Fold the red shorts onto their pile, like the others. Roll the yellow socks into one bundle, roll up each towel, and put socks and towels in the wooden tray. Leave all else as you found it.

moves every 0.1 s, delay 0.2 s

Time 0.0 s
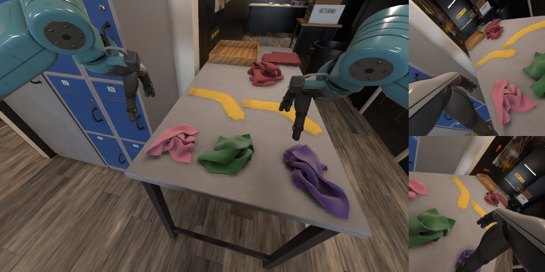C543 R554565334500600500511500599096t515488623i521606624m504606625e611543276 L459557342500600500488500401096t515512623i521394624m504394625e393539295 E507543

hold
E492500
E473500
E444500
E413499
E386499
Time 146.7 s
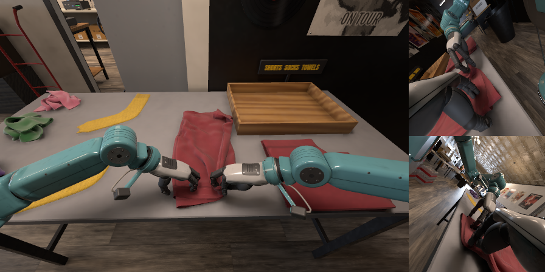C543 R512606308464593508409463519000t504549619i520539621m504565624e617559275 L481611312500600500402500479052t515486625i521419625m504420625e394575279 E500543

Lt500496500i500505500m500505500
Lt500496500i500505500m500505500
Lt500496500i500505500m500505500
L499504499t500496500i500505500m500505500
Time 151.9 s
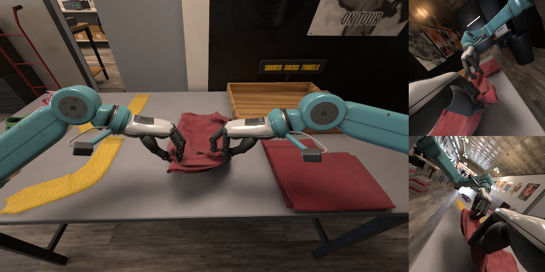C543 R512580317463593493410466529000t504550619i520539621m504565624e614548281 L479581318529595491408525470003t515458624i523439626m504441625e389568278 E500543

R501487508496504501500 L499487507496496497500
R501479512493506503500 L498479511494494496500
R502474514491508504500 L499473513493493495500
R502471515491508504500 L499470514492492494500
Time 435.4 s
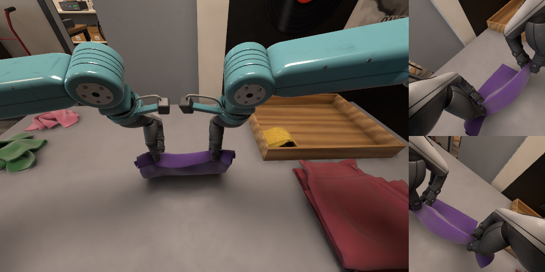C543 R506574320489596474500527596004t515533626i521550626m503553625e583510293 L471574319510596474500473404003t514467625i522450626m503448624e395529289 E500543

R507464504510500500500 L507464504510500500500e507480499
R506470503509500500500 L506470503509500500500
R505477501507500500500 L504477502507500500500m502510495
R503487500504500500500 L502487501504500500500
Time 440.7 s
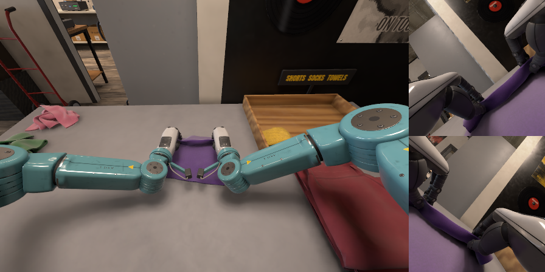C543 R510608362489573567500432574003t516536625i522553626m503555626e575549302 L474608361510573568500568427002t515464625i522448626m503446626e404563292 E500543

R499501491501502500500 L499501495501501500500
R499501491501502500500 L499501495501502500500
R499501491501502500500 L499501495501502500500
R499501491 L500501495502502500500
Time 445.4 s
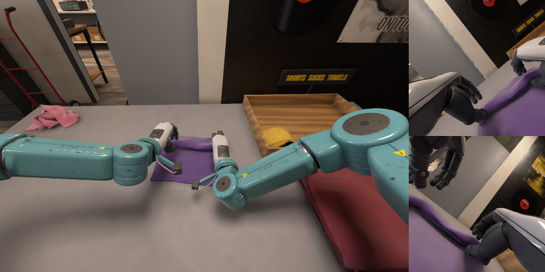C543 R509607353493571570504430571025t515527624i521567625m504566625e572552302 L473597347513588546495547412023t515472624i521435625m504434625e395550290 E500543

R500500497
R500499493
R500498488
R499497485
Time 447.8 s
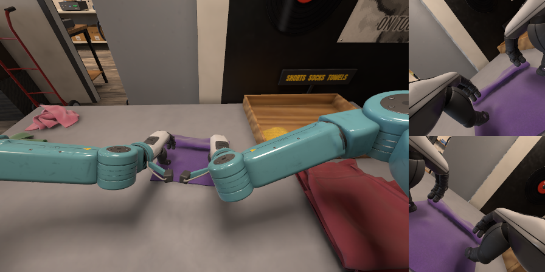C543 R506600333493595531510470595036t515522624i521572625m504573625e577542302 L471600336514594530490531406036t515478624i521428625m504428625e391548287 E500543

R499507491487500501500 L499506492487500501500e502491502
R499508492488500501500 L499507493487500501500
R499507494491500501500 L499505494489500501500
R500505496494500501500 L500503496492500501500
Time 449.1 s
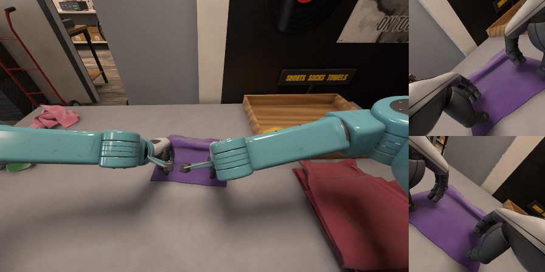C543 R505607327490600503511498599036t515522624i521572625m504573625e580545301 L470607330509600501490502401036t515478624i521428625m504427625e393544288 E500543

L500507502
R500502500
hold
hold
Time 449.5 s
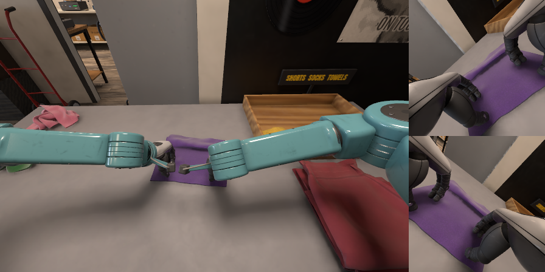C543 R505610327491600501511500599036t515522624i521572625m504573625e579546301 L470610331508600499490500401036t515478624i521428625m504427625e394545289 E500543

hold
R500502500 L500502500
R500504500 L500504500
R500505500e499499500 L500505500
R500504500 L500505500
R500504500 L500505500
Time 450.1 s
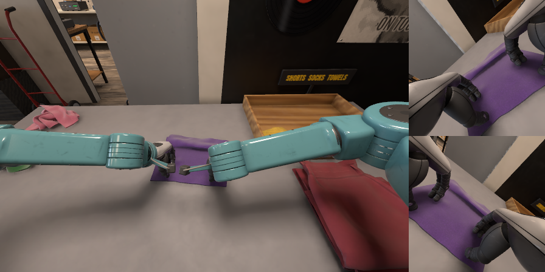C543 R505611327491600501511500599036t515522624i521572625m504573625e579547301 L470611331508600499490500401036t515478624i521428625m504427625e394546289 E500543

R500505500 L500505500
R500500500 L500500500
Li500500501
Rt500499501 Lm500500501
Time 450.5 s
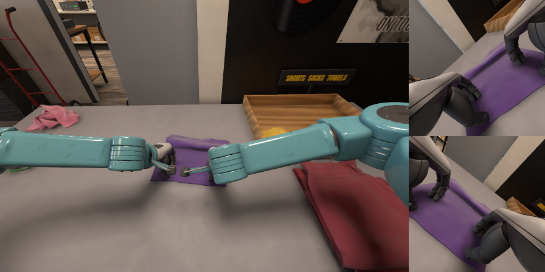C543 R505612327491600501511500599036t515522624i521572625m504572625e578547302 L470612332508600500490500400036t515479624i521428625m504428625e394547289 E500543

hold
Lt501500500
Rm500500501
Rt501499500
R500501500 L500502500
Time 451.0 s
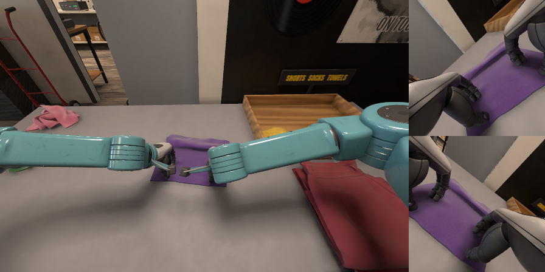C543 R505612327491600501511500599036t515521625i521572625m504572626e578547302 L470612331508600499490500401036t515479624i521428626m504428625e394547289 E500543

R500502500 Li501500499m499500500
R499503500 L500502500
R499503500499500500500 L500503500
Li500499500
Rt500500499
Rm501501500 Lm500499501
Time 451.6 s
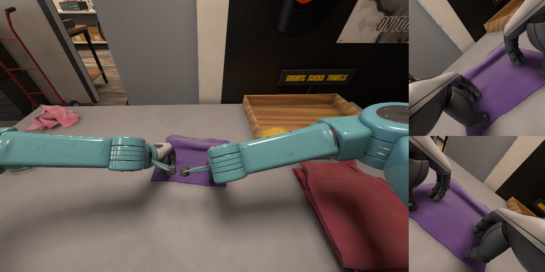C543 R505612327491600501511500599036t515521624i521572625m504572625e578547302 L470612331509600500490500401036t515479624i522428625m504428625e394547289 E500543

Li499499501
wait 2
Ri500498500m500499500 Lt500499500i500502500m500501500
R500503500t500503500i500495500m499496500 Lt500495500i500506500m500505500
Rt500503501
Rt500503501i500495500m500496501 L500504499t500495500i500506500m500505500
Rt500504501i500495500m500496501 Lt500496500i500506500m500505500
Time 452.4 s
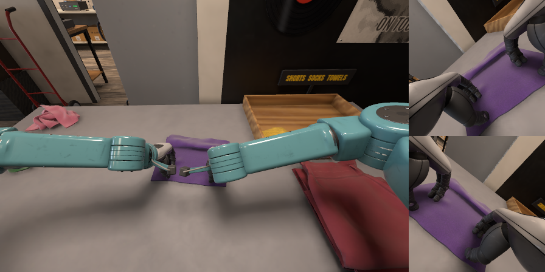C543 R505612327491600501511500599032t515523624i521569625m504569625e578547302 L470612331509600500490501401029t515476624i521432626m504432625e394547289 E500543

Rt500505500i500495500m500496501 L500503499t500496500i500506500
R500504500t500506500i500494500m500495500 Lt500496500i500507500m500504501
Rt500507500i500494500m500495500 Lt500495500i500507500m500504501
Ri500494500m500495500 Li500507499m500504500
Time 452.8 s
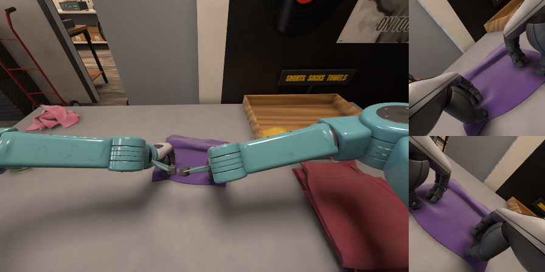C543 R505612327491600501511500599024t515526625i521564626m504565625e578547302 L470612331509600500490501401020t516472624i521437626m504436625e394547289 E500543

R500503500t500507499i500494499m500496500 Lt499495500i500508499m500505500
Rt500507499i500494499m500495500 Lt499495500i500507499m500505500
Rt500506499i500494500m500495500 Lt499495500i500506500
Rt499505500m500495500 Lt500495500i500506500m500504501
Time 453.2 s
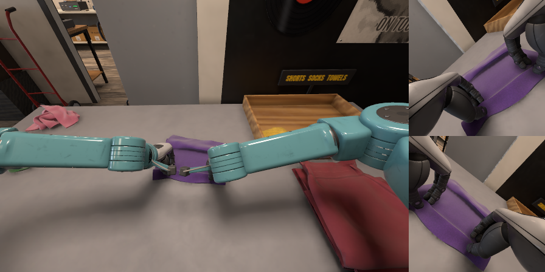C543 R505612327491600501511500599010t516533624i521556625m504559625e578547302 L470612331509600500490501401007t515467625i521446626m504443625e394547289 E500543

Rt499504500i500495500m500496500 Lt500493499i500507498m500504500
Rt499505500i500493499m500495500 Lt500498499i500503499m500505500
Rt500501500i500493498m500495500 Lm500506500
Rm500494500 Lt500494498i499504498m500501499
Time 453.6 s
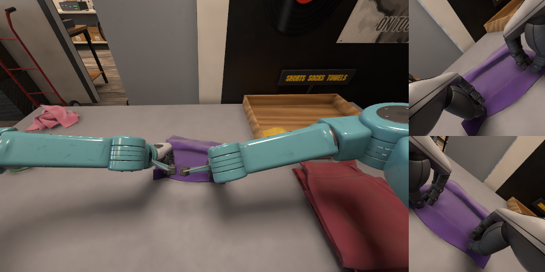C543 R505612327491600501511500599004t516536625i521553626m504555625e578547302 L470612331509600500490500401004t516466625i522448626m504446626e394547289 E500543

Ri500498499m500494499 Lt501481494i499512495m501504497
Rt500507498i499496499m500498499 L499503500t503469488i498519491m501507495
Rt501517495i499490496m500496497 Lt504464484i497523489m501509495
R500503499t502528489i498483492m501493495 L499503501
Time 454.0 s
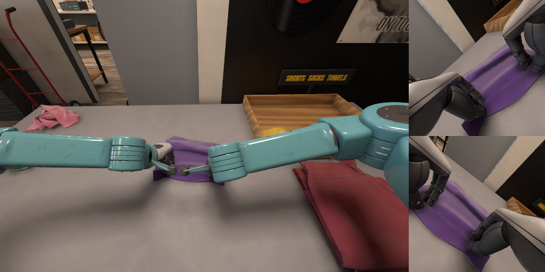C543 R505612328491600501511500599002t515534625i521550625m504551626e578547302 L470612331509600499490500401001t516465625i522448626m504448624e394547289 E500543

Rt504536484i496476488m501489494
Lm500510495
R501503501t504535484
hold
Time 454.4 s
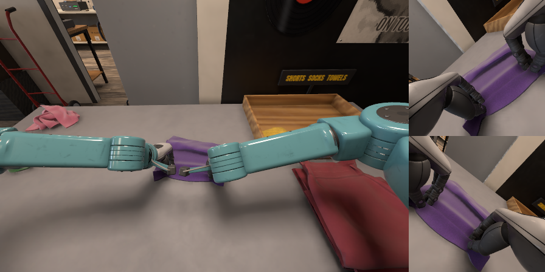C543 R505612327491600500511500599000t516536625i521550626m504550625e578547302 L470612331509600499490500401001t516464625i522448626m505448625e394547289 E500543

Rt503535483
Li497524489
R500503501
R500497501499500500500 L500497501498500501500t504465483
R500488500498499500500 L499489500497499501500i497523488m501510495
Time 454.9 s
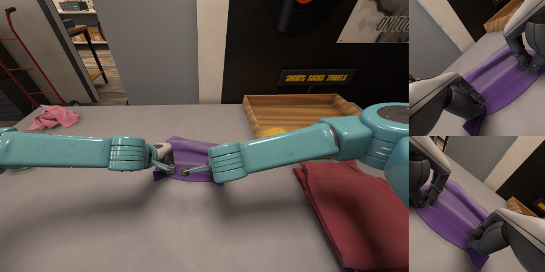C543 R505612327491600500510501599000t516536625i522550625m504549625e578547302 L470612331509600499490500401000t516464625i521450626m504449625e394547289 E500543

R499476500498499500500 L500476499497499500500
R499466498497498500500 L500465497496499500500
R501462497496497500500e507476498 L501461496495498500500e501475500
R502462497496497501500e508475497 L502462493496497500500
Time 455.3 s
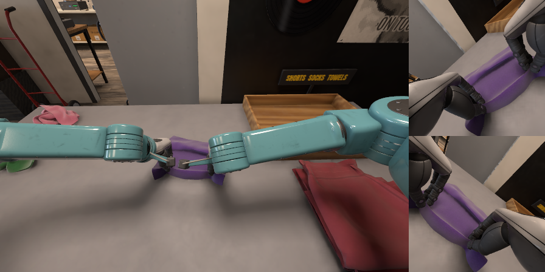C543 R505603326491600497509504600000t516536625i522550625m504549625e580542301 L470603330508600494491495401000t516464625i522450626m503449625e394541289 E500543

R503463495496497501500 L503463490496496501500
R504464493496496500500 L504464488496496500500
R505464492496496500500 L505464486497497500500
R505464491497497500500 L505465485497497500500
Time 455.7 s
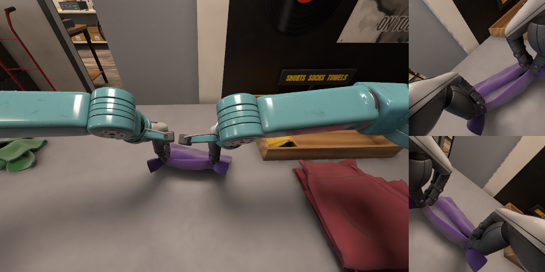C543 R506588324490599491505509599000t516536625i522550625m504549625e583535300 L471588327508599490496490401000t516464625i522450626m502449625e394534289 E500543

R504465491498498501500 L505465485497498500500e505478498
R504465491498499500500 L504464486498499500500e505478497
R504464490497499500500 L504464487498499500500e504479497
R503464489e502489497 L503464487e504480496
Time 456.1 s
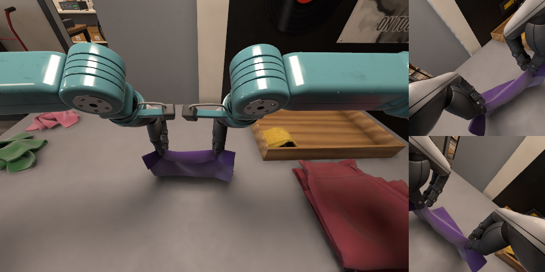C543 R508573320490599487500513599000t516536625i522550625m504549625e586527298 L473573320509599486500486401000t516464625i522450626m503449625e396525288 E500543

R503464488498500500500e500480493 L503464487498500500500e505480495
R503465487e500474491 L503465487e505481495
R502463485499500500500 L503464486498500500500
R502465484 L503465486
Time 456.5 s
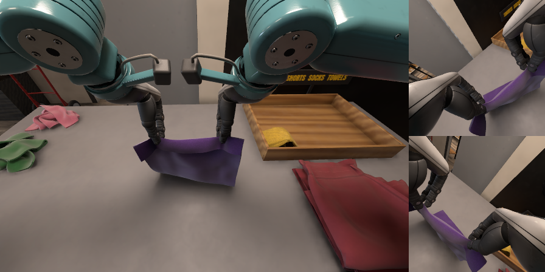C543 R510557315490598484500516599000t516536625i522550625m504549625e587519295 L474557314509598484500484401000t516464625i522450626m503449625e397517286 E500543

R502471488499500500500 L503470489
R502479491 L502478492
R501488495 L501488496
L500496498
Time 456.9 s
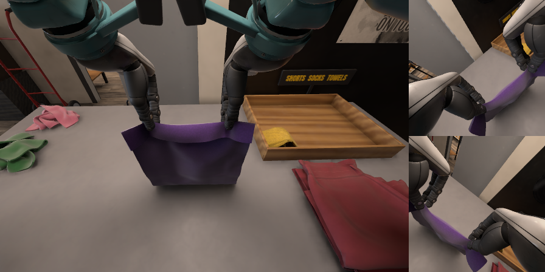C543 R511542309490598483500517599000t516536625i522550625m504549624e587510292 L476542309509598483501483402000t516464625i522450626m503449625e400508284 E500543

Rm501491495
hold
hold
hold
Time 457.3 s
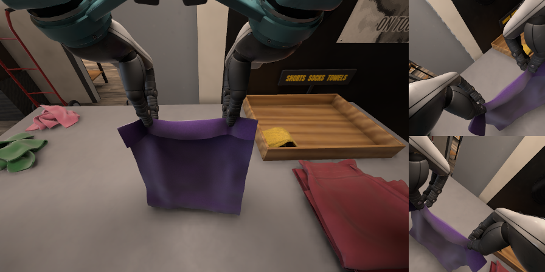C543 R511541309490598483500517599000t516536625i522550625m506549625e586509291 L476541308509598483500482402000t516464625i522450626m503449625e400507284 E500543

R500500500
hold
hold
hold
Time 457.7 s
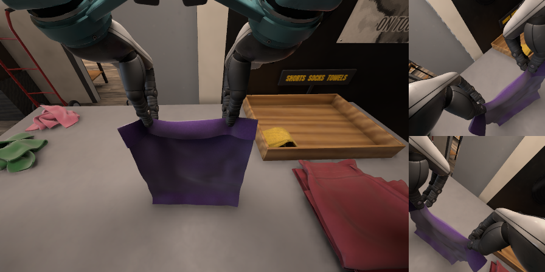C543 R511541309490598483500517599000t517536625i522550625m506549625e586509291 L476541308509598483500482402000t516464625i522450626m503449625e400507284 E500543

hold
hold
hold
hold
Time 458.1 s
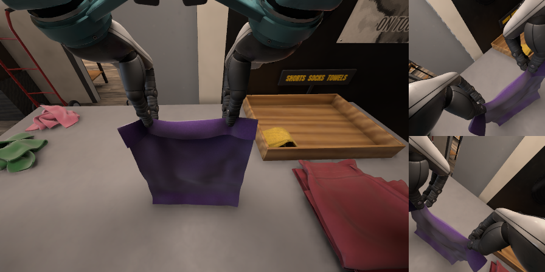C543 R511541309490598483500517599000t517536625i522550625m506549625e586509291 L476541308509598483500482402000t516464625i522450626m503449625e400507284 E500543

hold
hold
hold
hold
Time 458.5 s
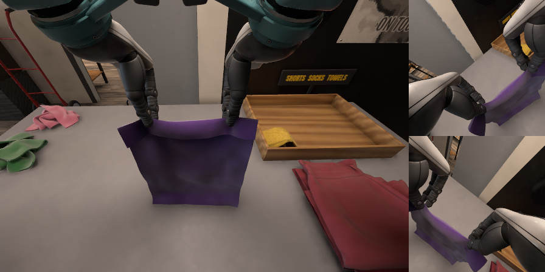C543 R511541309490598483500517599000t517536625i522550625m506549625e586509291 L476541308509598483500482402000t516464625i522450626m503449625e400507284 E500543

hold
hold
hold
R500505505501500500500 L500505506501500500500
R499510511504500500500 L499510512504500500500
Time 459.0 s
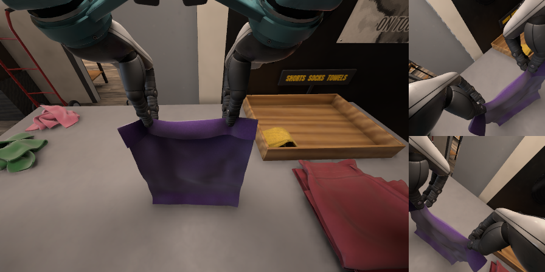C543 R511541309490598483500517599000t517536625i522550625m506549625e586509291 L476541308509598483500482402000t516464625i522450626m503449625e400507284 E500543

R499515518506500500500 L499516518506500500500
R499519521508500500500 L499519521508500500500
R499523522510500500500 L499522522510500500500
R499524522510500500500 L499523522510500500500e494511502
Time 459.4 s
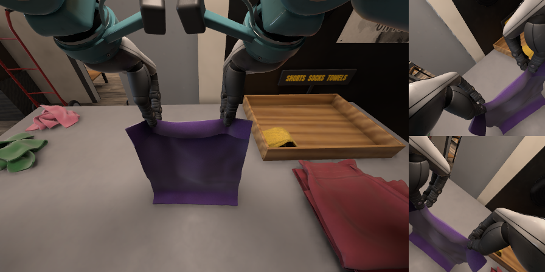C543 R510547316490599491500509600000t517536625i522550626m506549625e587513293 L475548316509599490500490400000t516464625i522450626m503449625e399511285 E500543

R499524521510500500500 L499525521510500500500
R499525521511500500500e503511504 L499525521511500500500
R499526520511500500500 L499526520511500500500
R499526519511500500500 L499526519511500500500
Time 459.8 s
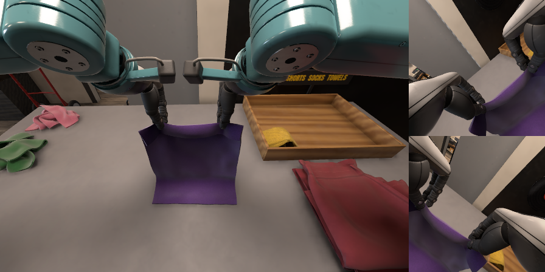C543 R510558325491599507500493600000t517536625i522550626m506549625e588518295 L475558325509599506500506400000t516464625i522449626m503449625e398517287 E500543

R500526518511500500500 L499526519511500500500
R500527518511500500500 L499527519511500500500e499518505
R500527520511500500500 L499527519511500500500e499516504
R499526520511500501500 L499526519511500500500
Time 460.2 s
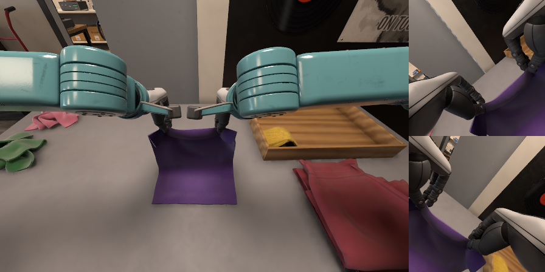C543 R510567333491597520500479598000t517536625i522550626m506549625e588523296 L475567333509598520500520402000t516464625i522449626m503449625e397522288 E500543

R499526519511500501500 L500526520511500499500
R500526520510500500500 L500526521510500500500
R500525522509500500500 L500525522510500500500
R500525522509500500500 L500525521509500500500
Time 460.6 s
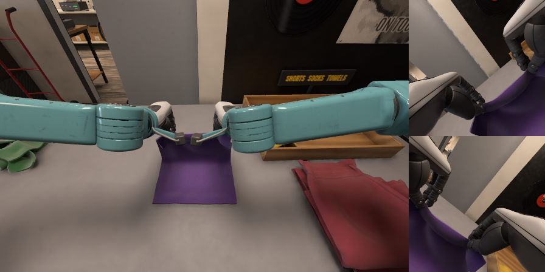C543 R509580343490593535500464593000t517537625i522550626m506550625e587532298 L474580343509593535500535406000t516463625i522449626m502449625e398532291 E500543

R500525522509500500500e495518503 L500525521509500500500e506519505
R500525521509500500500e494517503 L500525522509500500500e506518505
R500525521510500500500e493520502 L500525522509500500500e507521504
R500525521510500500500e493522501 L499525521510500499500e508523503
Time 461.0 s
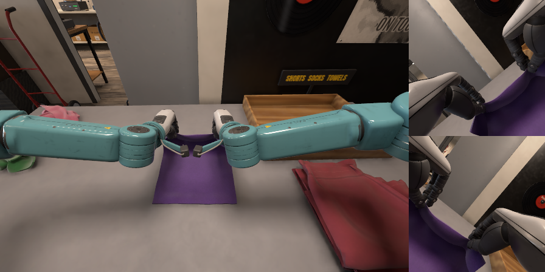C543 R509591354491587549500451587000t517537625i522550626m506550625e584542300 L474591354509587548500548413000t516463625i522449626m502449625e401542294 E500543

R501526520511500500500e492523501 L500526520511500499500e509524503
R500526519511500501500e491524500 L500526519511500500500e510525502
R500521515509500501500e491520500 L500521515509500500500e509521501
R500515510507500500500 L500515510507500500500e507515501
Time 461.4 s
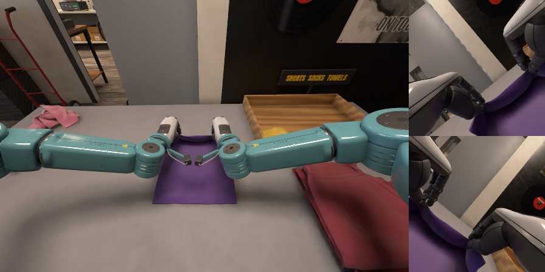C543 R509601362491579560500440580000t517537625i522550626m507550625e581549301 L474601362509580559500559420000t516463624i522449626m502449625e404550295 E500543

R501508505504500500500 L499508505505500500500
R500503502
R500500500501500500500 L500500500
hold
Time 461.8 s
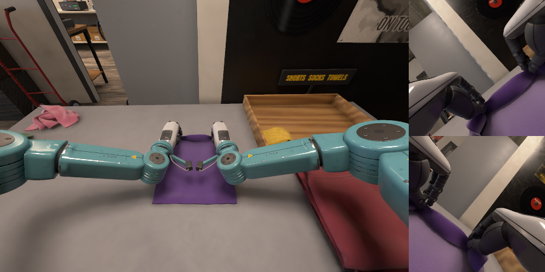C543 R509606366490574566500433575000t517537625i522550626m507550625e578556300 L474606366509574566500567425000t516463624i522449626m502449625e407557295 E500543

hold
R500502499501500500500 L500502499501500500500
R500505498502500500500 L500505498502500500500
R500506495503500500500 L500506495503500500500
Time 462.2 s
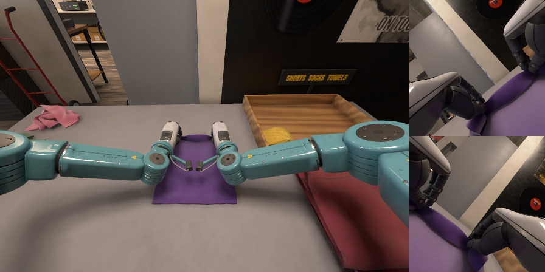C543 R509606366490573567500432574000t517537625i522550626m507550625e578556300 L474607366509574567500567426000t516463624i522449626m502449625e407557295 E500543

R500506492503500500500 L500506492503500500500
R500504489502500500500 L500504489502500500500
R501503489 L500502488501500500500
R501501489501500500500 L500501488
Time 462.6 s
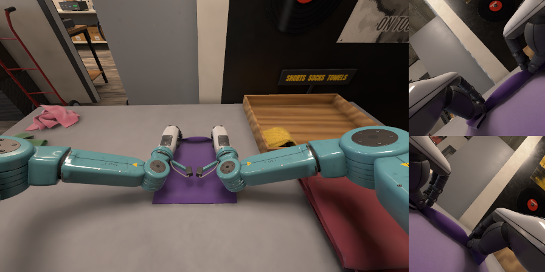C543 R509608363490571570500430571000t517537625i522550626m507550625e578559300 L474609363509571570500570428000t516462624i522449626m503449625e406560294 E500543

R500500488e500500499 L500500488e498499499
R500500488e500499500 L500500489e499498499
R499499489 L500500489
R500501490 L500501490
